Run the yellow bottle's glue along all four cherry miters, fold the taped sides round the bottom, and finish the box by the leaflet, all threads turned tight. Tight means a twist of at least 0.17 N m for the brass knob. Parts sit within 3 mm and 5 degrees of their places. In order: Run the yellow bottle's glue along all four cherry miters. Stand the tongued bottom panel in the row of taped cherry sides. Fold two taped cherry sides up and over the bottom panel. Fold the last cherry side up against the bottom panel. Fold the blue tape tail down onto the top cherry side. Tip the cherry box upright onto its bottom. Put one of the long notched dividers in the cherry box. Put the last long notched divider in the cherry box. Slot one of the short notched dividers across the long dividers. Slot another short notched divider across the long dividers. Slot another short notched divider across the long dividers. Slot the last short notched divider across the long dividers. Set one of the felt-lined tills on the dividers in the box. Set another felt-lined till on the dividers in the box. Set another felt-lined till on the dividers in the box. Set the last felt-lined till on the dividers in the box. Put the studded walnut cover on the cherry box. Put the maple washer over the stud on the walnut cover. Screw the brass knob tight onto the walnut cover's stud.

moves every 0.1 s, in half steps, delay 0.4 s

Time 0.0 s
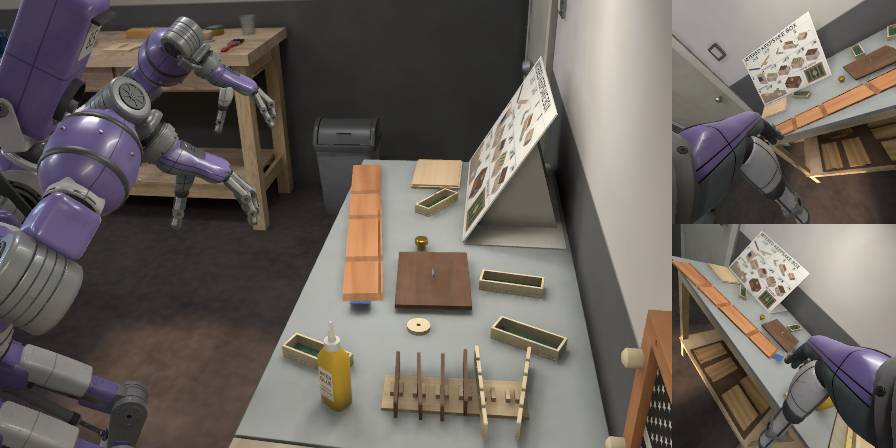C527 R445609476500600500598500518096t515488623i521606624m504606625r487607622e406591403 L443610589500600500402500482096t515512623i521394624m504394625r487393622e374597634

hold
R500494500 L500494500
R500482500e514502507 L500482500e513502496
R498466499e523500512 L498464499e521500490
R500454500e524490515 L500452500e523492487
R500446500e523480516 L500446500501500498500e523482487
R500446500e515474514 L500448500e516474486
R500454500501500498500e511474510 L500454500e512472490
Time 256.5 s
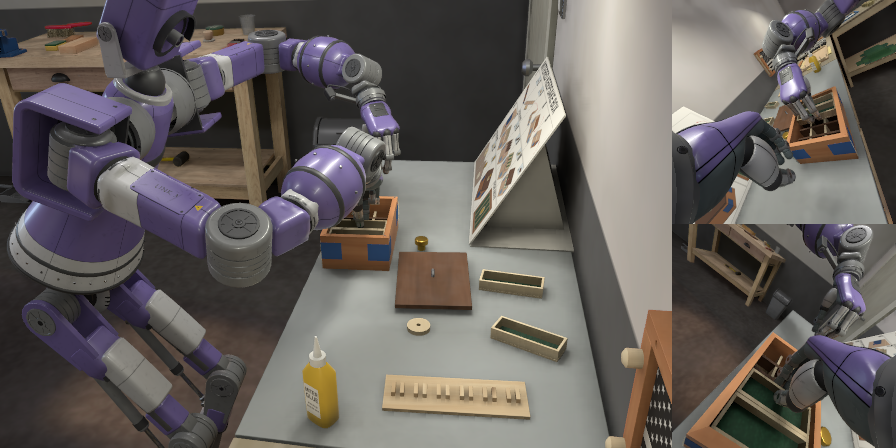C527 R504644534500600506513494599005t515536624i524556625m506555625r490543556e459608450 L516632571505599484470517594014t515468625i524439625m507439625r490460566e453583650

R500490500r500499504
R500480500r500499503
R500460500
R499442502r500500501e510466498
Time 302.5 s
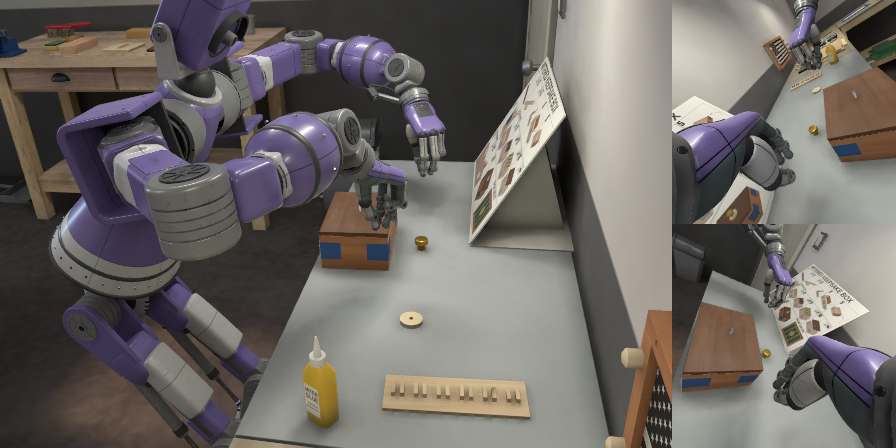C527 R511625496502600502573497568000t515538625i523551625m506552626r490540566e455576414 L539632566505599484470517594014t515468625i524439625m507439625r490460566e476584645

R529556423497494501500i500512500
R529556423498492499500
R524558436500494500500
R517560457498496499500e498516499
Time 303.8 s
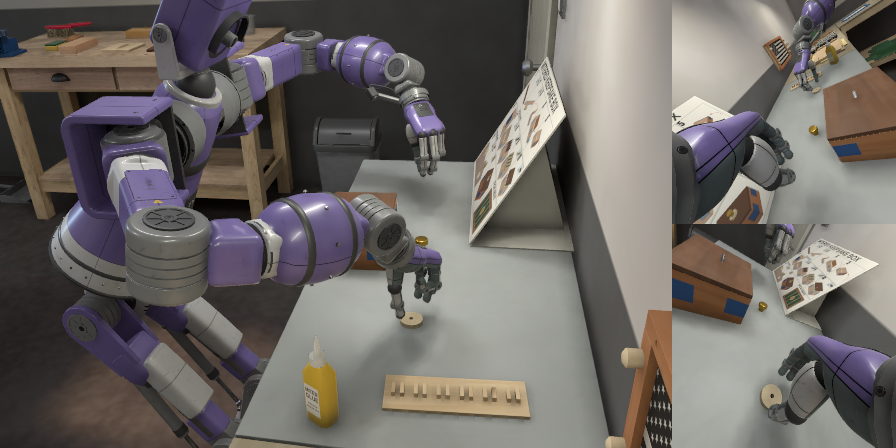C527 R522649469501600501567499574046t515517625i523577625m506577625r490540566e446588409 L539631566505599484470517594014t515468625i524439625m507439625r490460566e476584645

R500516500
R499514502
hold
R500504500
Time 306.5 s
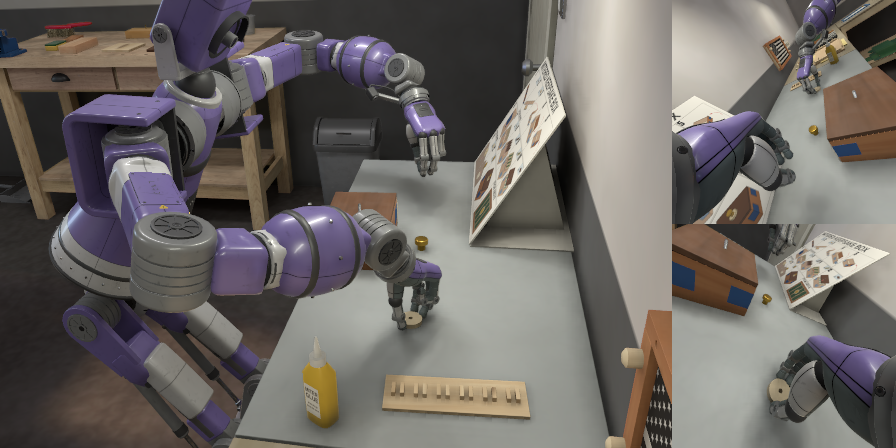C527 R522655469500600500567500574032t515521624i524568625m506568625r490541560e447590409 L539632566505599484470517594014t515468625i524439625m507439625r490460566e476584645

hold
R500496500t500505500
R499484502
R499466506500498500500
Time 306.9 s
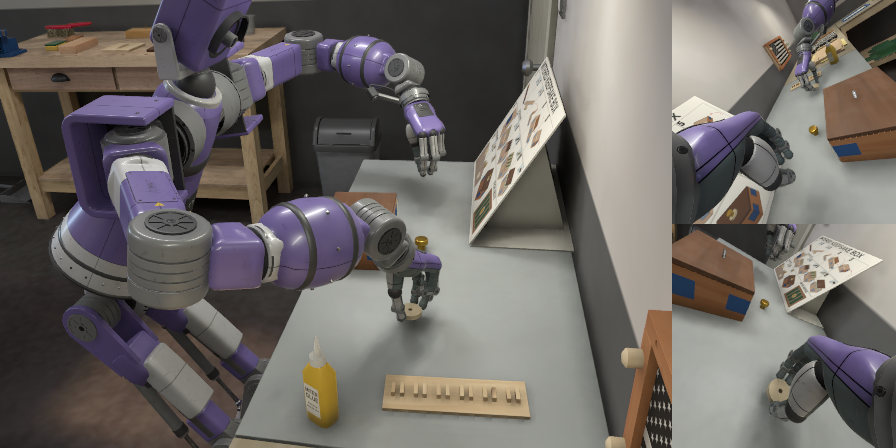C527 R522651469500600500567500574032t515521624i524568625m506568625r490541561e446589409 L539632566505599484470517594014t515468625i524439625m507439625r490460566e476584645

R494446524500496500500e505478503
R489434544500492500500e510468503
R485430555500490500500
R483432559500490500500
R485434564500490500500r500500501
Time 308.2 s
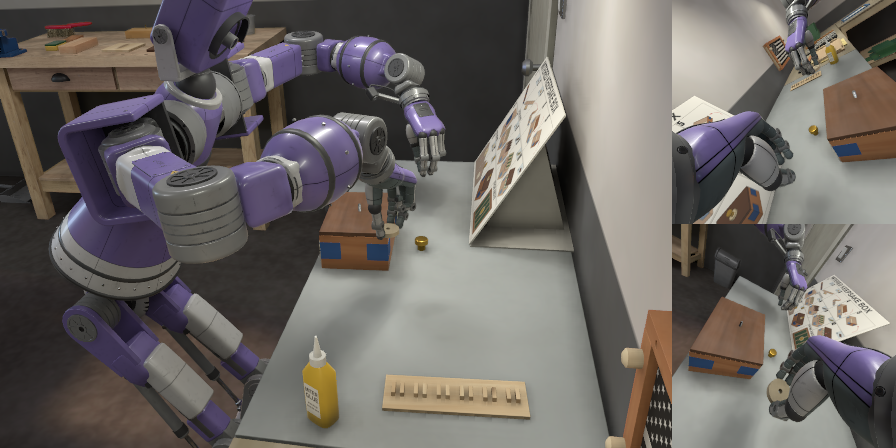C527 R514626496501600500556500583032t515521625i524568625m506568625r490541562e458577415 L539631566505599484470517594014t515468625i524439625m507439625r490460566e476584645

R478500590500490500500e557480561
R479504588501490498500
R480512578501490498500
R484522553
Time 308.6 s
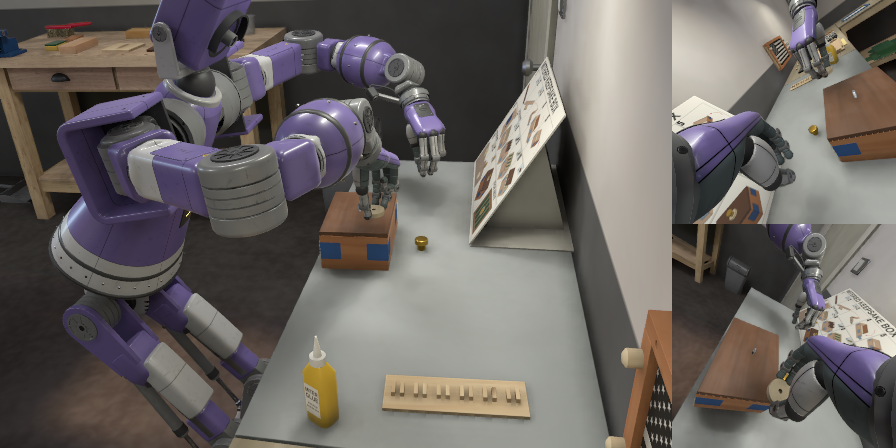C527 R508626517500600500549500587032t515521625i524568625m506568625r490541562e473574427 L539632566505599484470517594014t515468625i524439625m507439625r490460566e476584645

R494528524
R497520505
hold
R500500500
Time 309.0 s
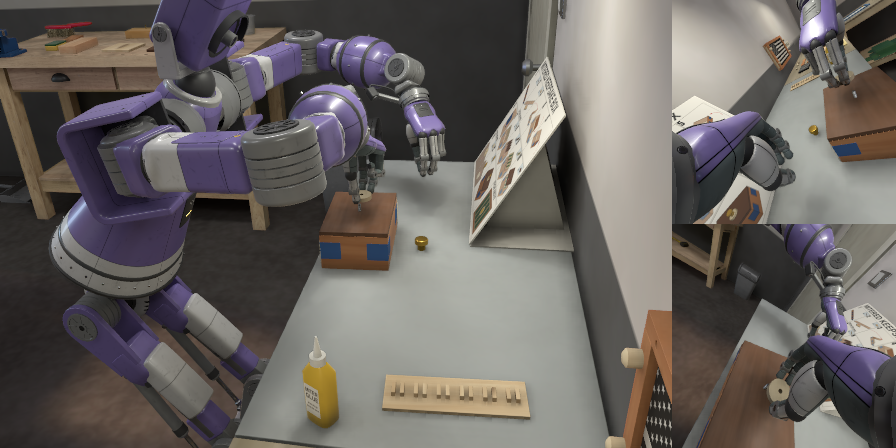C527 R504627533501600499544500590032t515521625i524568625m506568625r490541562e481572437 L539632566505599484470517594014t515468625i524439625m507439625r490460566e476584645

hold
hold
hold
R501502498499500502500
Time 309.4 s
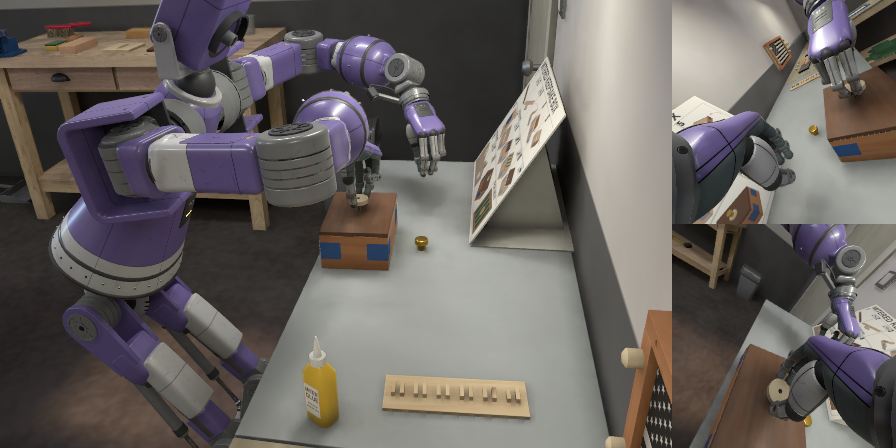C527 R503631536501600500543500590032t515521625i524568625m506568625r490541562e483574440 L539631566505599484470517594014t515468625i524439625m507439625r490460566e476584645

R504504497498500504500
R503506499
R500506500
R500506500
R500506500
hold
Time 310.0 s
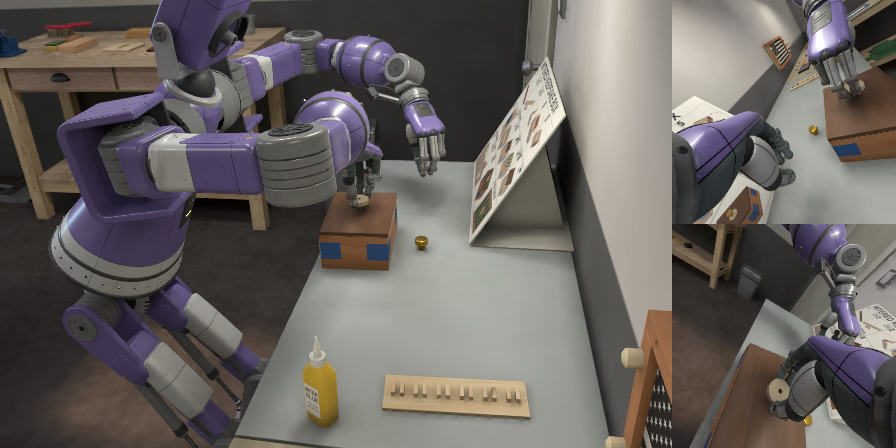C527 R504631535500600499543501590032t515521625i524568625m506568625r490541562e483574440 L539632566505599484470517594014t515468625i524439625m507439625r490460566e476584645

R500502500
hold
hold
R500506500
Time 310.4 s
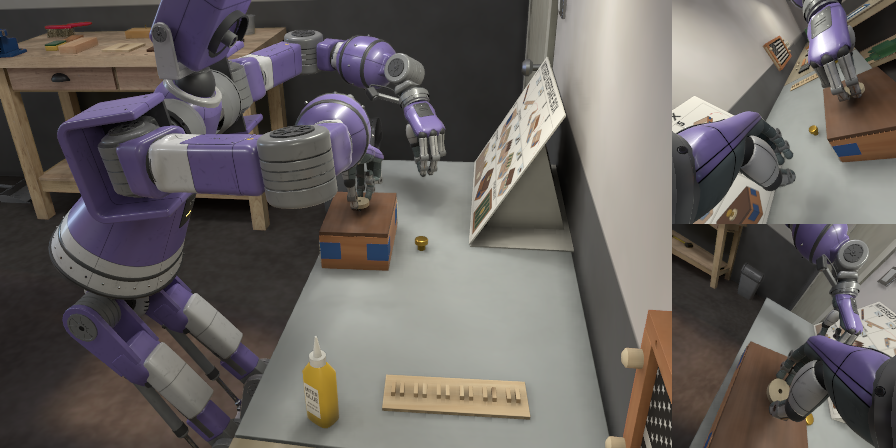C527 R504633535500600499543501590032t515521625i524568625m506568625r490541562e483575440 L539632566505599484470517594014t515468625i524439625m507439625r490460566e476584645

R500512500498502499500
R500516500
R500514500
R500508500
hold
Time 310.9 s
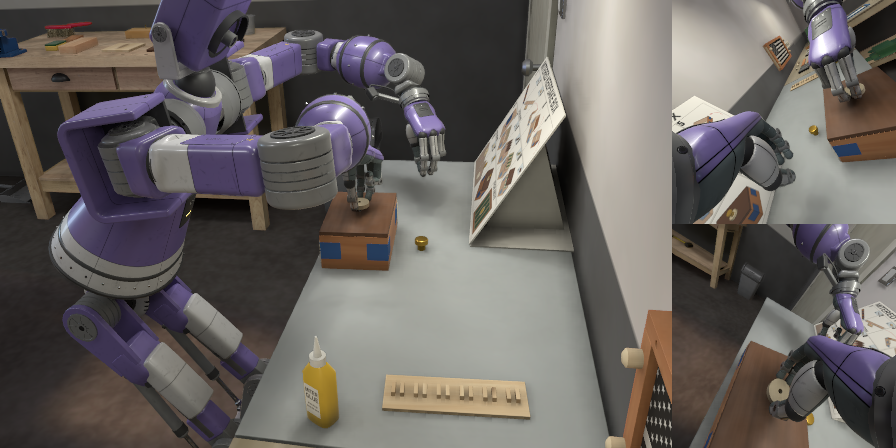C527 R504634535500600499543501590032t515521625i524568625m506568625r490541562e483576440 L539632566505599484470517594014t515468625i524439625m507439625r490460566e476584645

hold
Rt500504500i499498500m500499500
Rt500501500i500499500
Rt500499500i500501500m500501500
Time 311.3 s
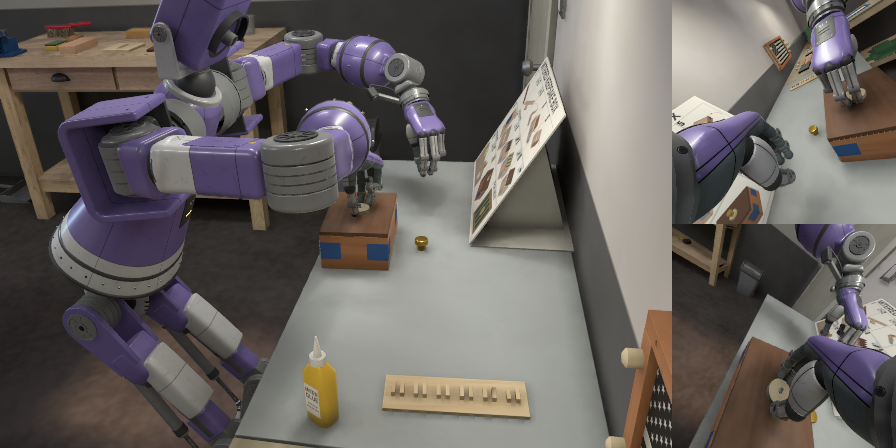C527 R504636535500600498544502590032t515521625i524568625m506568625r490541562e484577440 L539632566505599484470517594014t515468625i524439625m507439625r490460566e476584645

Rt500499500i500501500m500501500
Rt500498500i500502500m500502500
Rt500498500i500503500m500503500
Rt500495500i500507500m500507500r500500501
Rt500494500i500509500m500510500r500499502
Rr500499503
Rt500498500
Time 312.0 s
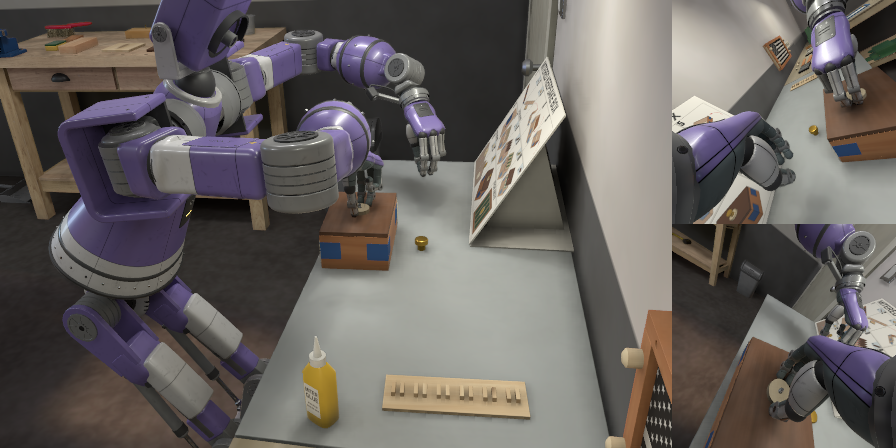C527 R504636535500600498544502590035t515519625i524570626m506569626r490541562e484577440 L539632566505599484470517594014t515468625i524439625m507439625r490460566e476584645

Rt500500499r500500502
hold
R500498500
R500490500
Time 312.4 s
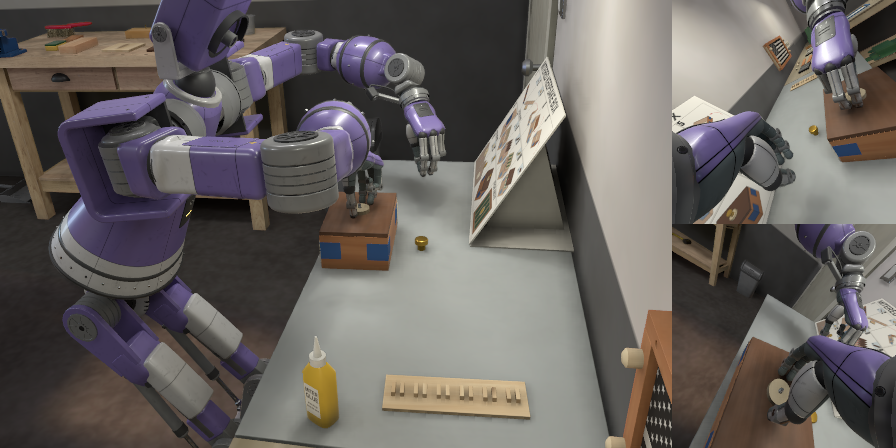C527 R504636535500600498544502590050t515514625i524578626m506578626r490540564e484577440 L539632566505599484470517594014t515468625i524439625m507439625r490460566e476584645

R503478499t500503500i500497500m500497500
R513462497500498500500i500499500m500498500e496472500
R529452492500496500500t500504500i500498500r500500498
R559466485500490500500t500504500i500497500m500496500r500500501
R583490479500484500500m500498500r500500499
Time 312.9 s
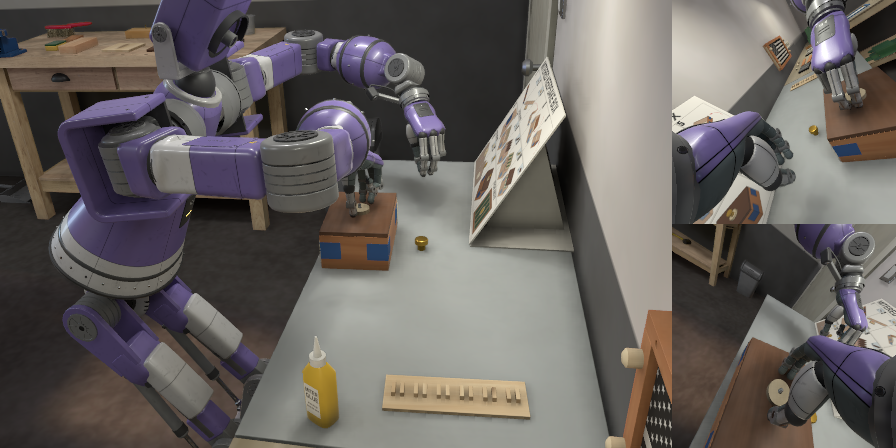C527 R504635535500600498544502590051t515514624i524579626m506580626r490540566e484577440 L539632566505599484470517594014t515468625i524439625m507439625r490460566e476584645

R595508477502482501500t500501500m500498500r500500501
R590522479502482501500t500503500i500498500m500498500
R574550484500482500500t500501500i500499500m500499500
R554572487501482498500e516554522
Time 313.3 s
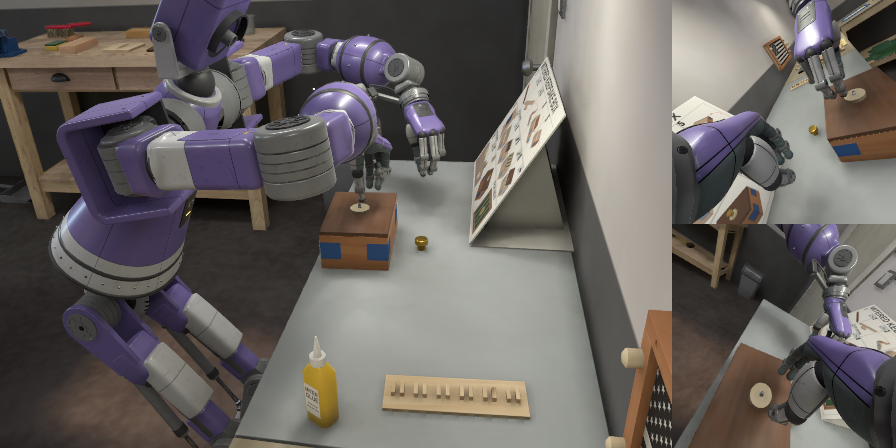C527 R510627534500600498540502591045t515518624i524577626m506577626r490540565e483573440 L539631566505599484470517594014t515468625i524439625m507439625r490460566e476584645

R533580492501486498500t500499500e510550516
R521572495501492498500e505542512
R510542498
hold
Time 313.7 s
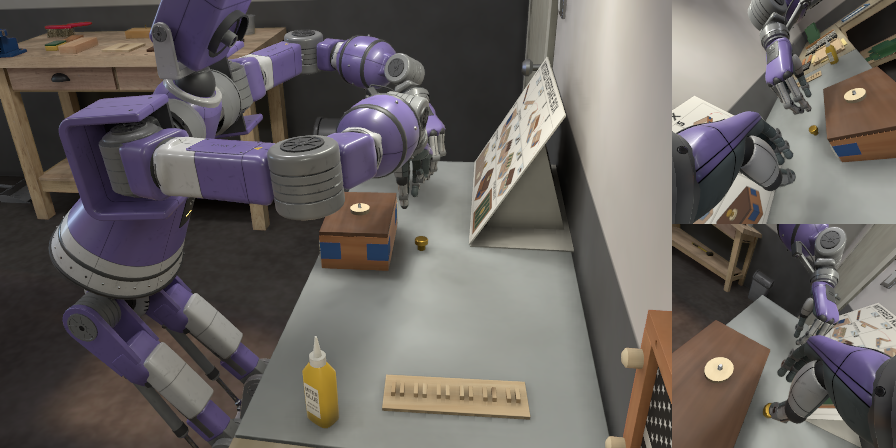C527 R528632530499600499528501596039t515520624i524574626m506574626r490540566e486582444 L539632566505599484470517594014t515468625i524439625m507439625r490460566e476584645

R500500500
hold
R500504500
R498518499
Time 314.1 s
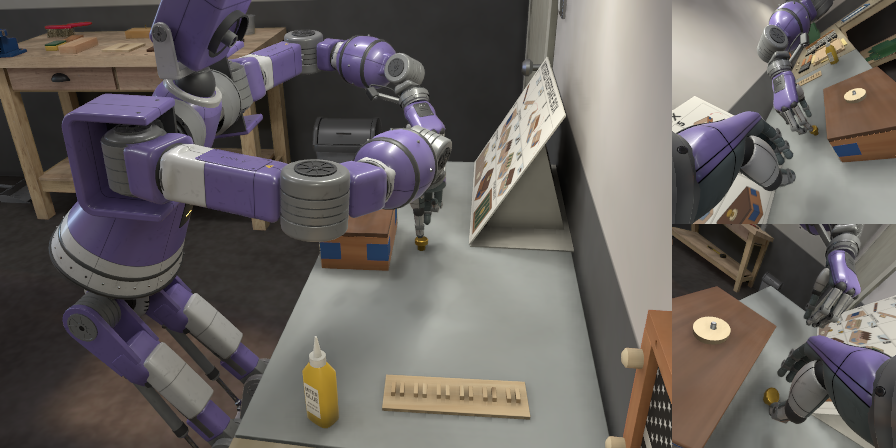C527 R533646529499600500521500598040t515519624i524574626m506574626r490540566e487591446 L539632566505599484470517594014t515468625i524439625m507439625r490460566e476584645

R497532501
R497536501
R500528500
R500516500
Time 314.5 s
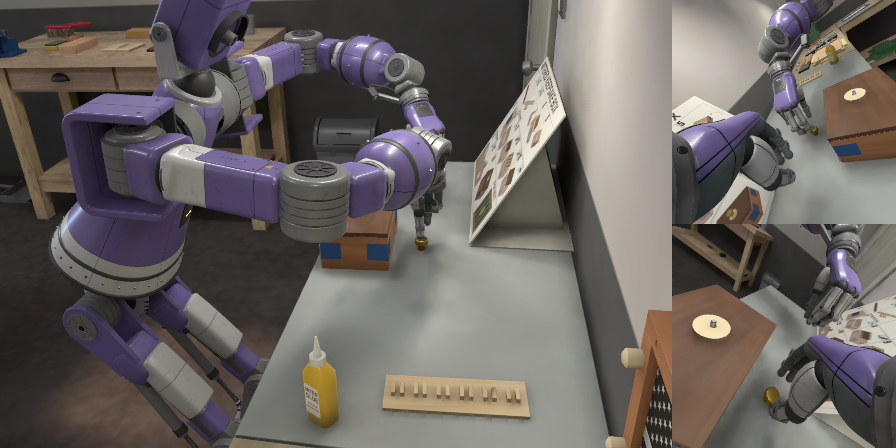C527 R533646529500600500521500598040t515519624i524574626m506574626r490540566e487591446 L539632566505599484470517594014t515468625i524439625m507439625r490460566e476584645

hold
hold
R500500500t500503500i500496500m500497500
Rt500505500i500494500m500495500
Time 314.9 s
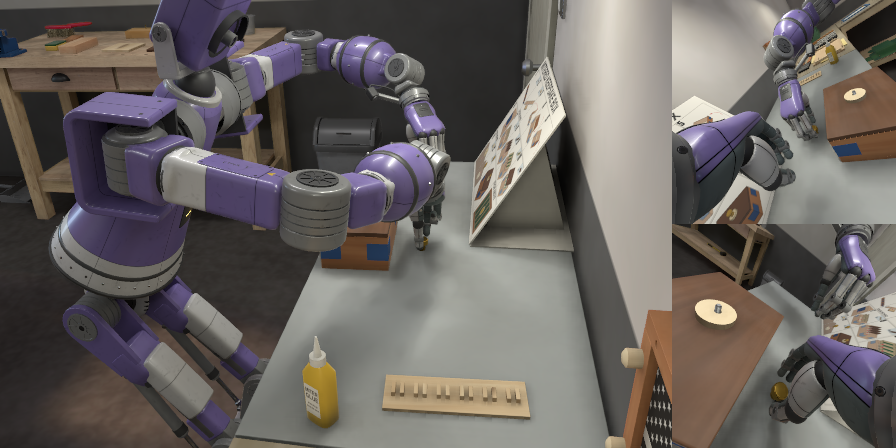C527 R533653529499600500521500598040t515519624i524574626m506574626r490540566e487594447 L539632566505599484470517594014t515468625i524439625m507439625r490460566e476584645

Ri500494500m500495500
Rt500504500i500494500m500494500
Rt500504500i500494500m500494500
Rt500504500i500494500m500494500
Rt500504500i500494500m500494500
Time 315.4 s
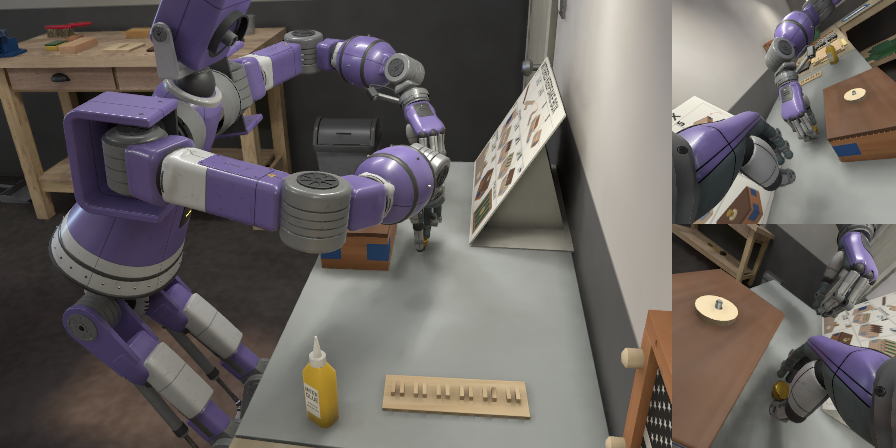C527 R533653529500600500521500598035t515521624i524571626m506572626r490540566e487595447 L539632566505599484470517594014t515468625i524439625m507439625r490460566e476584645

Rt500504500i500494500m500494500
Rt500501500i500498500m500499500
Rt500508498i499497498m500497498r500500499
Rt501515496i498495498m500495497r500500497
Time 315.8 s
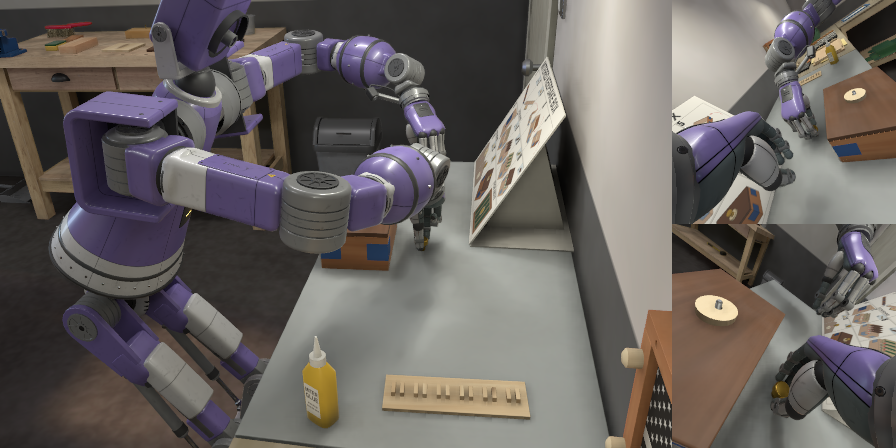C527 R533653529500600500521500598023t515526624i524564626m506565626r490540566e487595447 L539632566505599484470517594014t515468625i524439625m507439625r490460566e476584645

Rt502519494i498492497m500492496
Rt502517495r500500497
R500492500t501517495i499490497m500491496r500500497
R500482500
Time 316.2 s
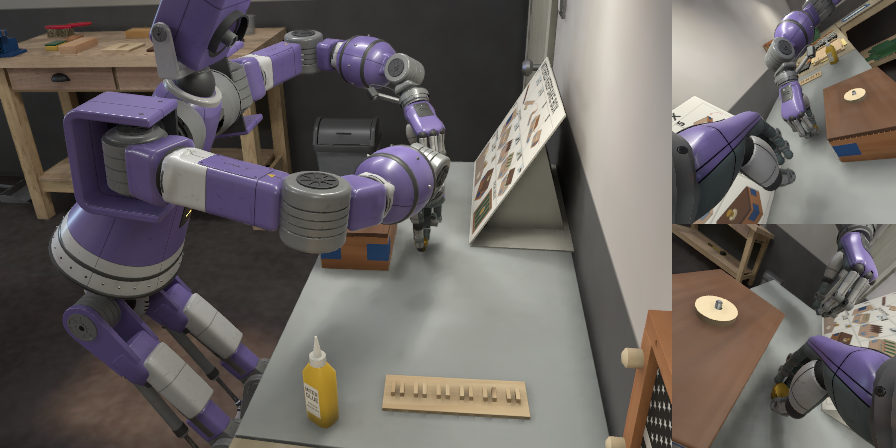C527 R533653529500600500521500598021t515527625i524561626m506563626r490540566e487595447 L539632566505599484470517594014t515468625i524439625m507439625r490460566e476584645

R500466500r500500497
R500458500
R500470500r500501497
R500488500
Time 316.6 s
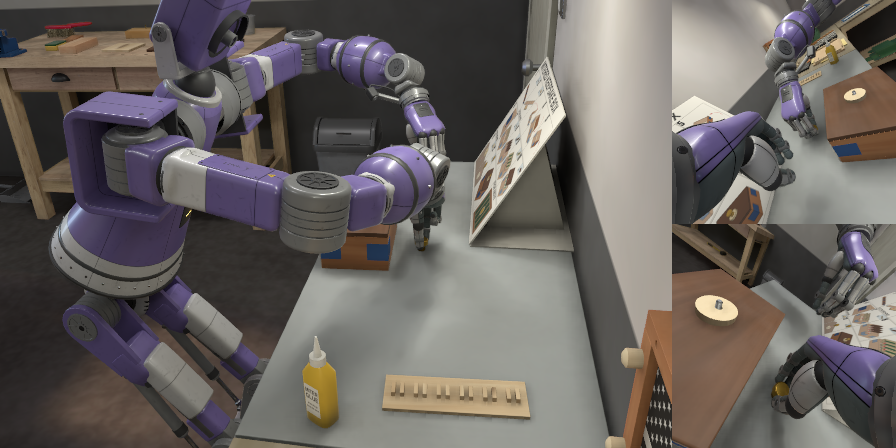C527 R533653529500600500521500598018t515529624i524561626m507562625r490541562e487595446 L539632566505599484470517594014t515468625i524439625m507439625r490460566e476584645

hold
Rt502517495r500501498
R500494500e502490501
R500460500e501472498
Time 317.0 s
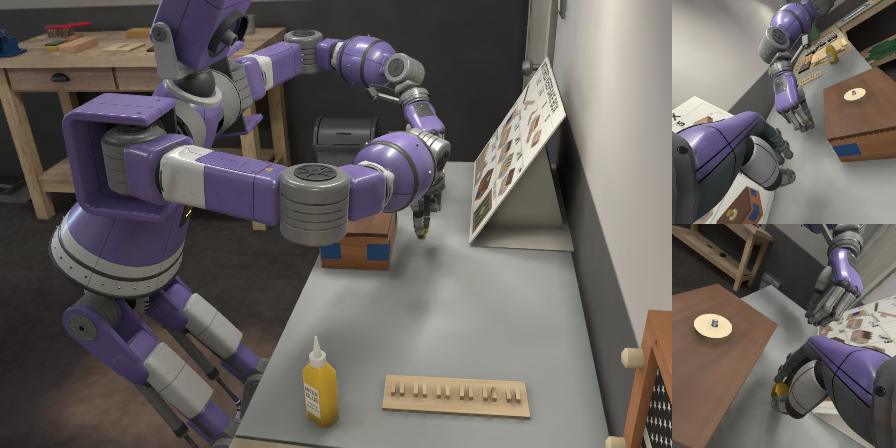C527 R533646529500600500521500598018t515529624i525560626m507562625r490541559e487591446 L539631566505599484470517594014t515468625i524439625m507439625r490460566e476584645

R499424502e501458498
R500406500e500450500
R500410500
R500442500
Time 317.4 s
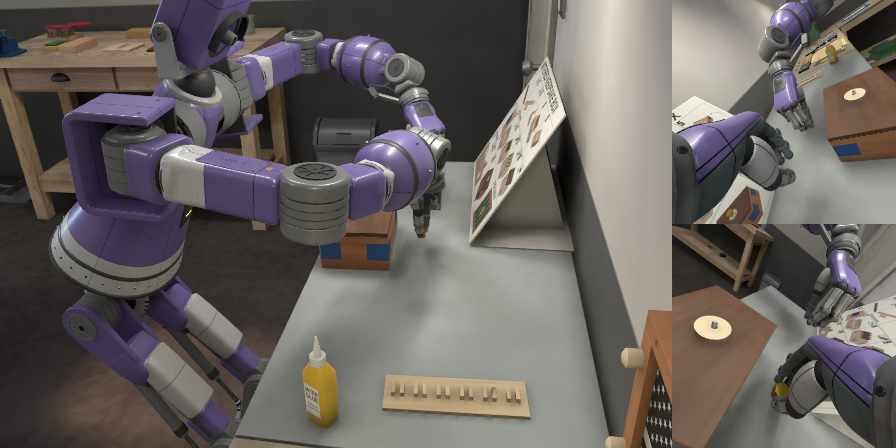C527 R533646529500600500522500598018t515529624i525560626m507562625r490542556e487591446 L539632566505599484470517594014t515468625i524439625m507439625r490460566e476584645

R500482500
hold
hold
hold
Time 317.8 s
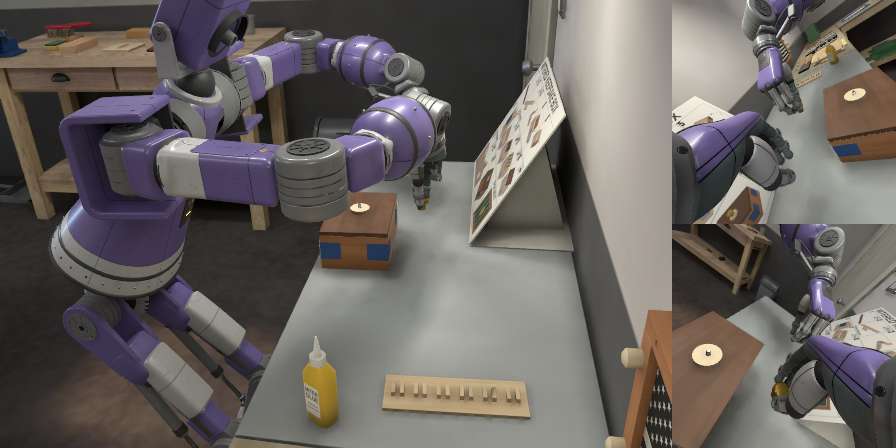C527 R533628529500600500522500598018t515529624i525560626m507562625r490542556e487581446 L539631566505599484470517594014t515468625i524439625m507439625r490460566e476583645

B495504500
B486511500
B476518500
B468524499
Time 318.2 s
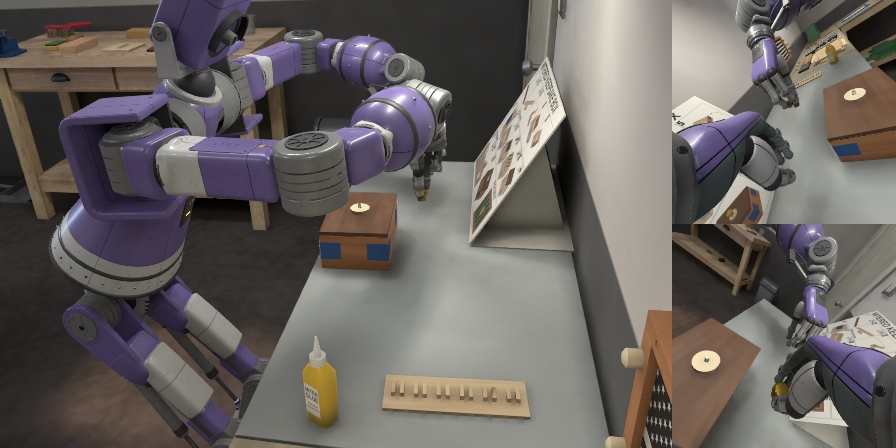C527 R533626529500600500522500598018t515529624i525560626m507562625r490542556e487580446 L539632566505599484470517594014t515468625i524439625m507439625r490460566e476584645

B462530499
B458534499
B456535500
B459532500
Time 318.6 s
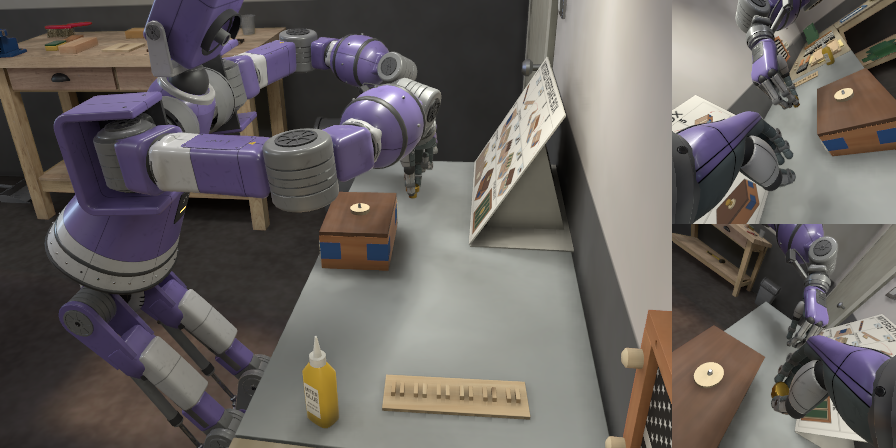C527 R528626535499600500521500598018t515529624i525560626m507562625r490542556e483580451 L534632573505599484470517594014t515468625i524439625m507439625r490460566e472583649

B463529499
B468525499
B476518499
B485511500
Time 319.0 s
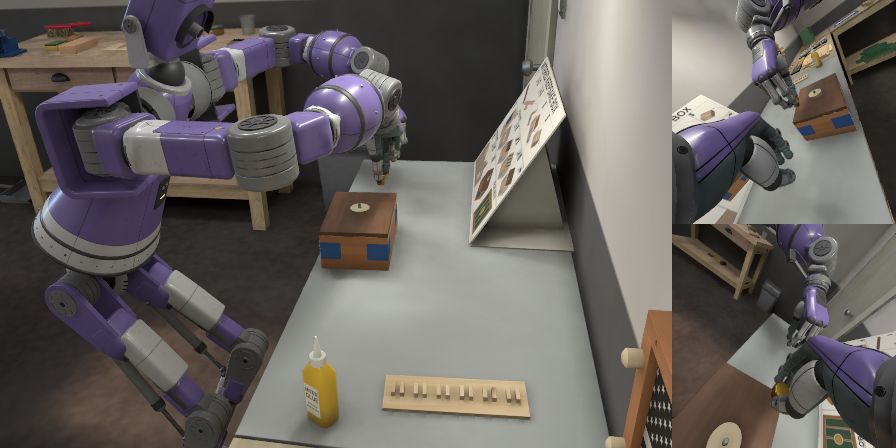C527 R513626553500600500522501598018t515529624i525560626m507562625r490542556e469580467 L519632590505599484470517594014t515468625i524439625m507439625r490460566e458583666

hold
hold
hold
Rt503518495m499491497r500501500
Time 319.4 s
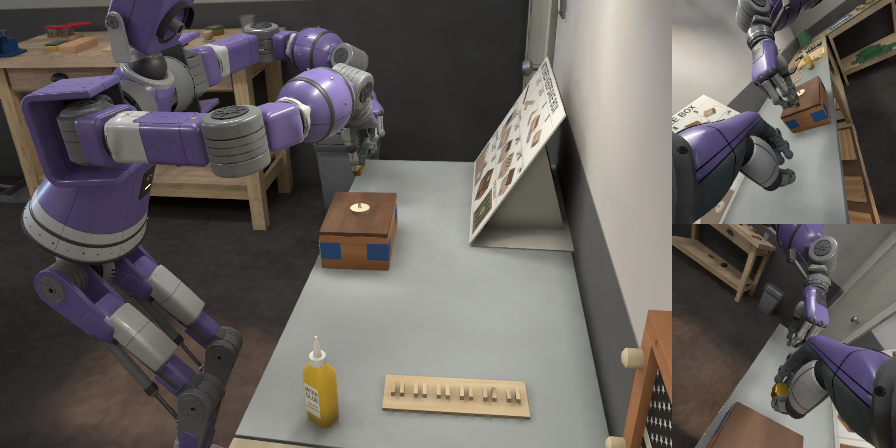C527 R503626565500600499522501598018t515529624i525560626m507562625r490542556e457580480 L509631602505598483470517594014t515468625i524439625m507439625r490460566e447584679

hold
hold
hold
R501496462502486501500
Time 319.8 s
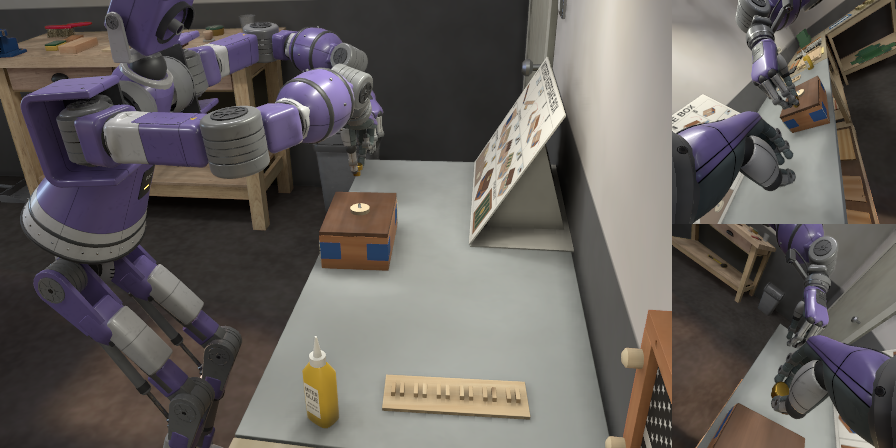C527 R503626564500600500522500598018t515529624i525560626m507562625r490542556e456580482 L509632602505599484470517594014t515468625i524439625m507439625r490460566e446584680

R501492428503472499500
R501492411503466499500
R501494411504466502500
R501496411504466502500e483508476
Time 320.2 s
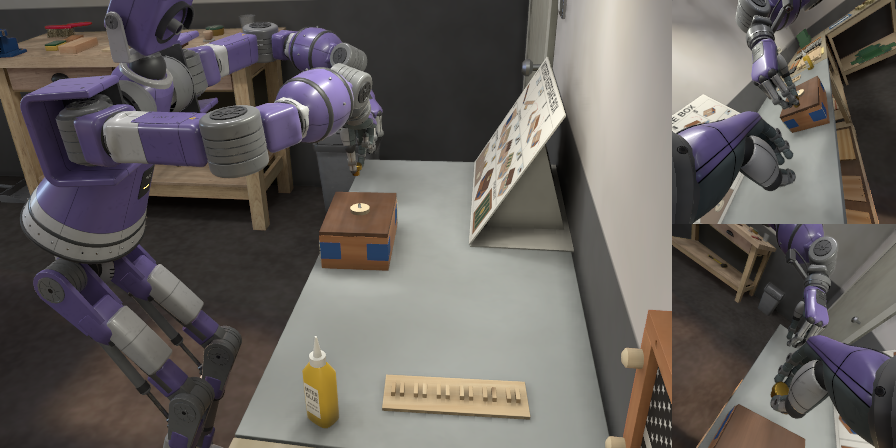C527 R503626564500600500521500598018t516529624i525561626m506562626r490543556e456580482 L509632602505599484470517594014t515468625i524439625m507439625r490460566e446583681

R501500415502468501500
R502514440500478500500
R500528469500488500500 L499500497499498502500t500503500i499497500m499497500
R501524489t501518495 L500500482494490508500t500509500i499492500m499492500
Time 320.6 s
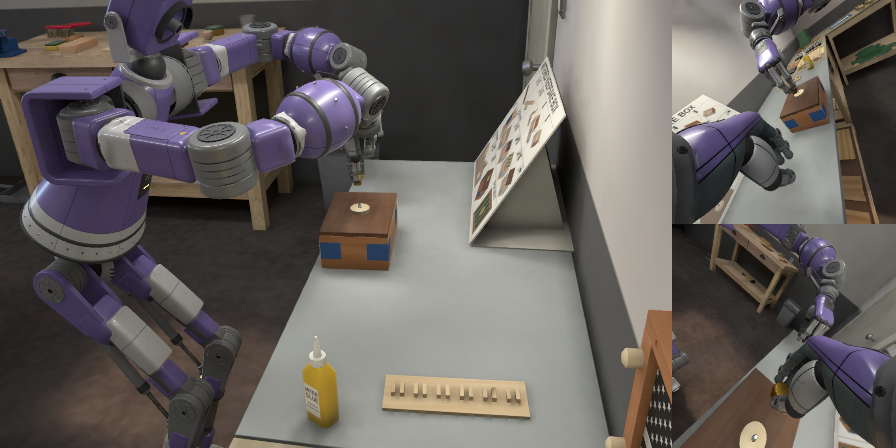C527 R503624546499600502497498600018t516529624i525561626m506562626r490543556e452585475 L509632602505599484470517594014t515468625i524439625m507439625r490460566e446583681

L499500463486480515500t500514500i500487500m500487500
L499500454483476520500t500517499i500483500m500483500
L498500452483474520500t500518499i500482500m500482500
L498498452483474520500t500518500i500482500m500482500
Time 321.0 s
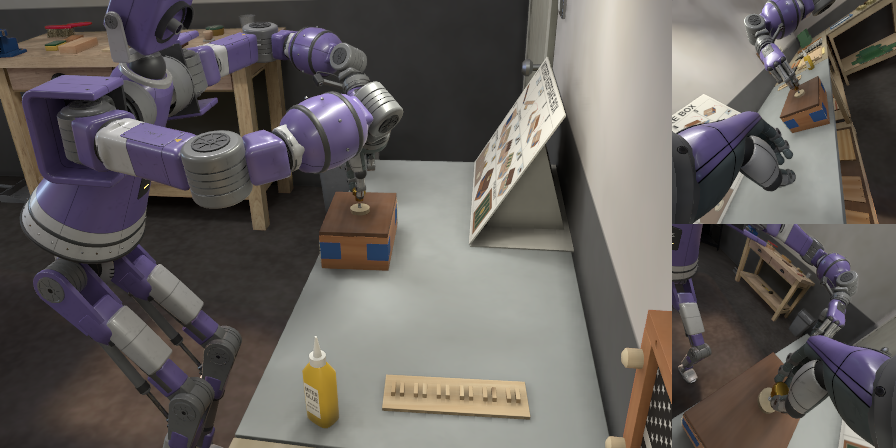C527 R503628535499600503483496598018t516529624i525561626m506562626r490543556e450587472 L509631601504598483469517593017t515469625i524437625m506437625r490460566e446583681

L497498453481474519500t500519500i500482500m500482500
L499500454481474519500t500515500i500487500m500486500
L499500454484474519500i500492500
L498500452484474519500
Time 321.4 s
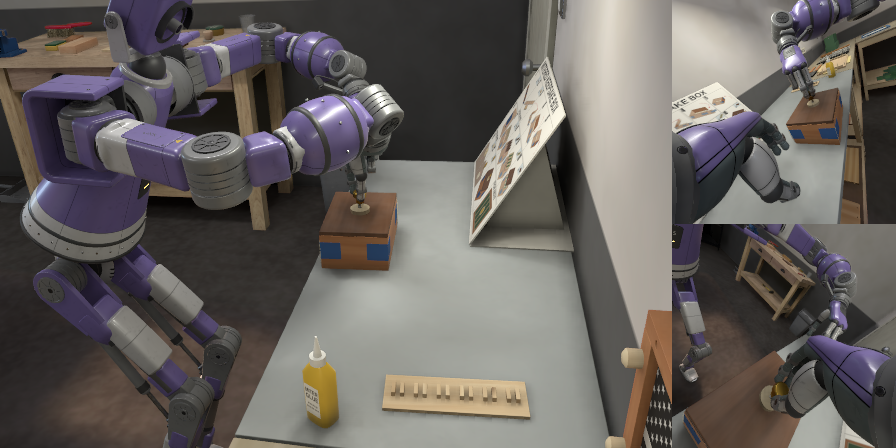C527 R504628535499600503483497599018t516529624i525561626m506562626r490543556e450588472 L509631591494596471450523584056t515488624i524417625m506417625r490460566e449584679

L497500453483474520500e517488489
Rt500518495 L497502453481474519500
L499500454481474519500
L497500453483474520500
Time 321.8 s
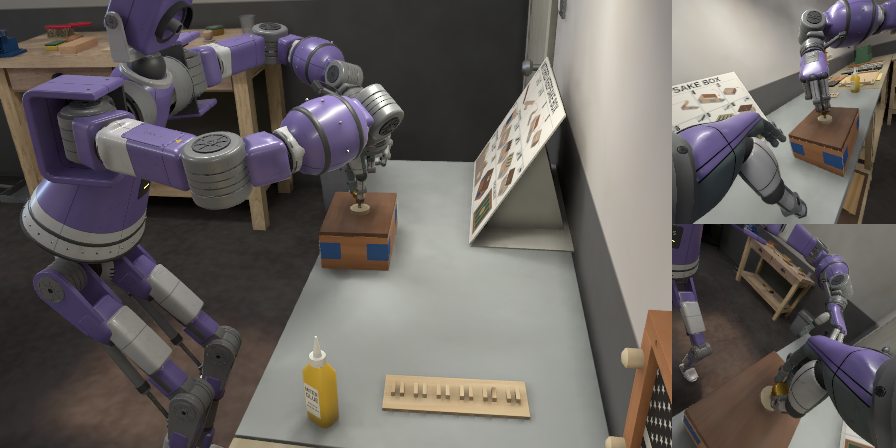C527 R504628535499600503483497599018t516529624i525561626m506562626r490543556e450588472 L508631580488589456430524567090t515506624i524401625m506401625r490460566e453584676

L496500455483474520500
L494500454483474520500
L495502453483474520500
L497500453481474519500
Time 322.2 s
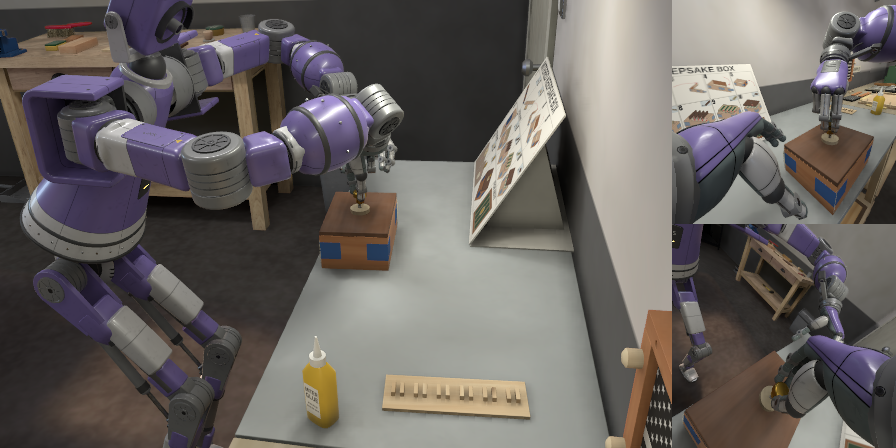C527 R504628535499600503483497599018t515528624i525560626m506562626r490543556e450588472 L508631570485581443417521552090t515506624i524401625m506401625r490460566e456582674

L499502454481474519500
L498512461485476517500
L499522468486480513500
L498526481
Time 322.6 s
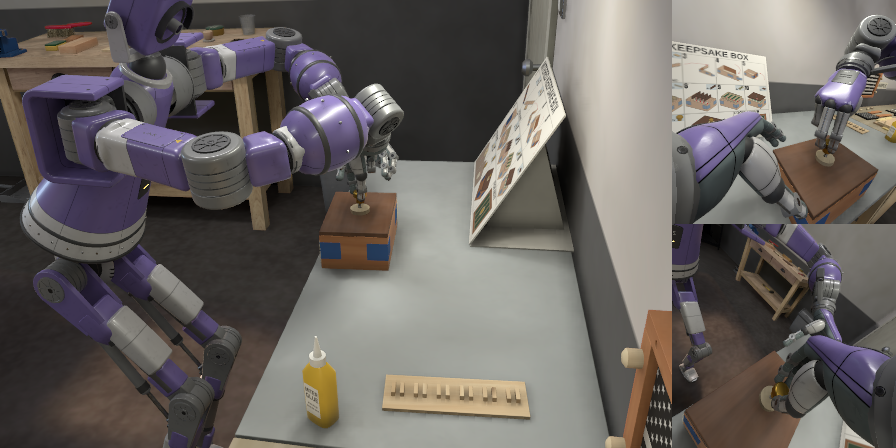C527 R504628535499600503483497599018t515528624i525560626m506562626r490543556e450588472 L507631559486570430406513532090t515506624i524401625m506401625r490460566e462589669

L499526493496496503500
L500522500
L501518503e501502498
Le501500498
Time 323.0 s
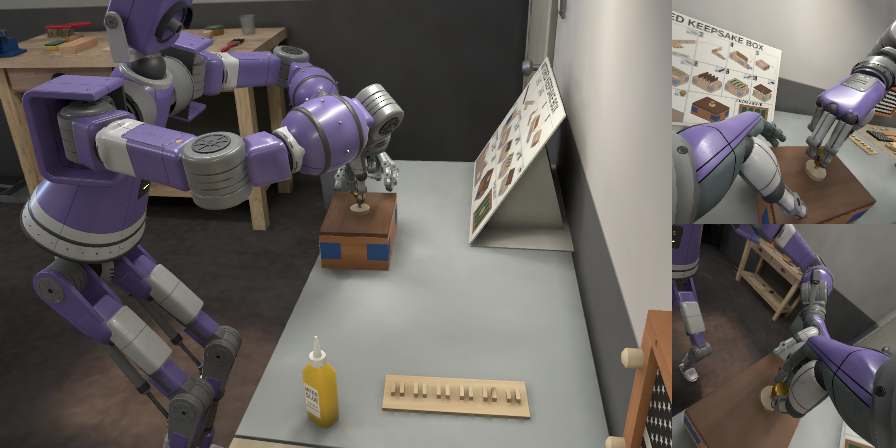C527 R504628535499600503483497599018t515528624i525560626m506562626r490543556e450588472 L506633552489562422402506518090t515506624i524401625m506401625r490460566e464597665

L500512500
hold
Lt496499501m496500501
Lt495499501
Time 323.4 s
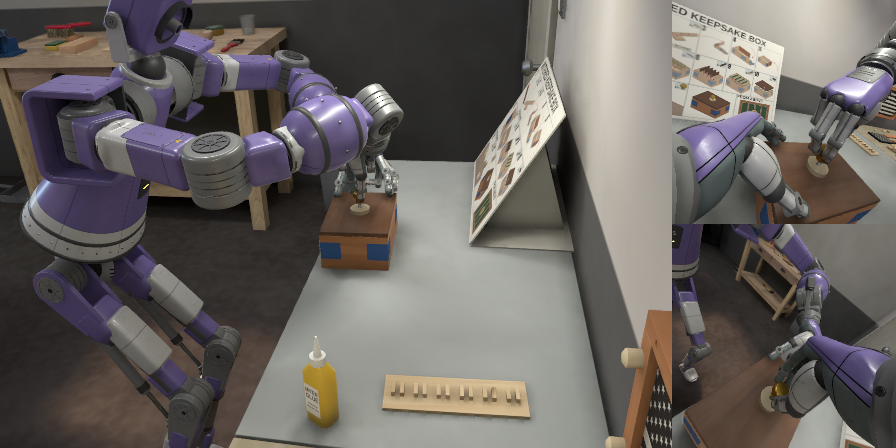C527 R503628535499600503483497599018t515528624i525560626m506562626r490543556e450588472 L506636552490561421402506518090t518506624i524401625m509401625r490460566e464600665

hold
Lt494499500m495499501
R503500499 L500512500t496498500i500502500m497502500
Lt497493501i500505501m498505500r500500498
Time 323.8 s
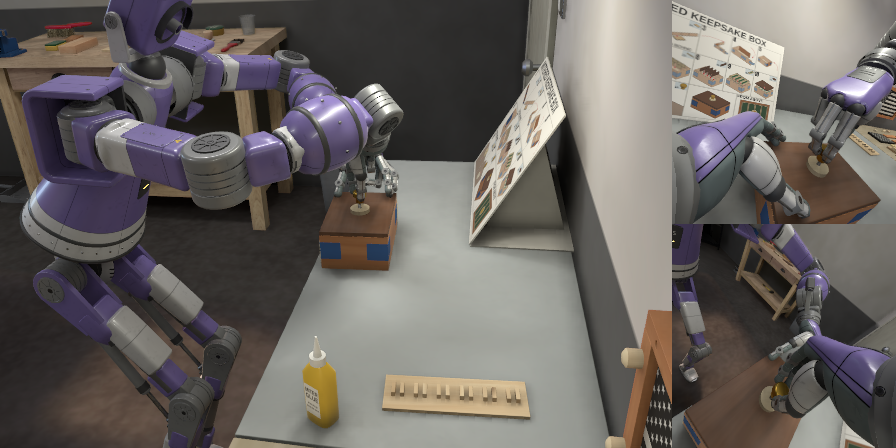C527 R503628535499600503483497599018t515528624i525560626m506562626r490543556e450588472 L506636552490561421402507518090t518506625i524401625m508401625r490460566e464600665

Lt498486502i499508501m499508500r500500497
hold
Lt497492501i500502501m498505501r500500497
Lt496500500i500497500m498502501r500500497
R499502502497498501500 Lt496504499i500495500
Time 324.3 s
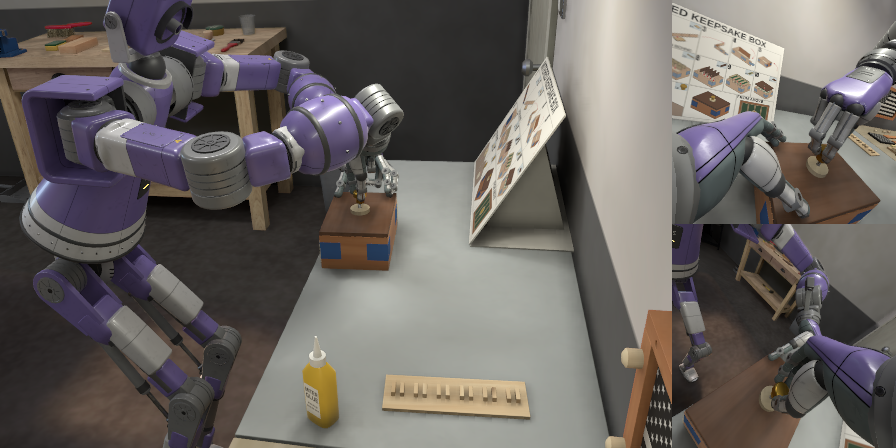C527 R504628535499600503483497599018t515528624i525560626m506562626r490543556e450588472 L506636552490561421402507517089t518506625i524403626m508401625r490460566e464601665

R499504502 Lt496505499i500496499m498501500r500499498
R500506500
R500508500
R500510500 Lt496505499m497500501r500500501
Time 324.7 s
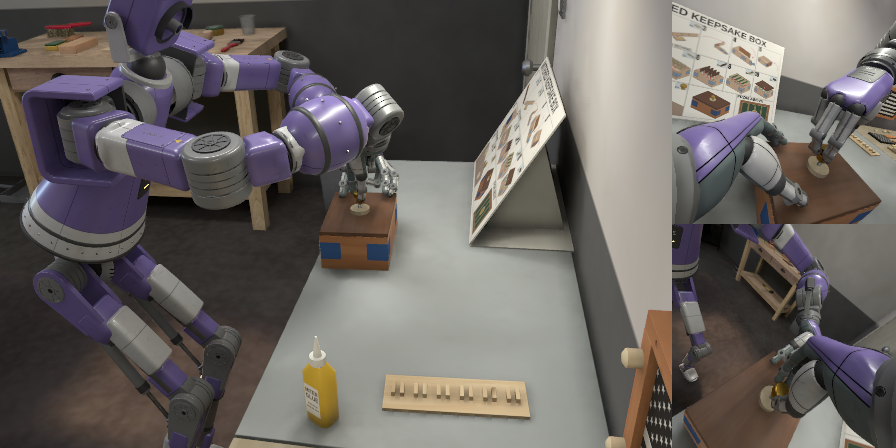C527 R504628535499600503483497599018t515528624i525560626m506562626r490543556e450588472 L507636552490561421402507517077t519497627i523407627m509402625r490460562e464601665

Li500499500
Lt496505499m497499501r500500502
Lt496504499r500500502
Lt496502499m498500500
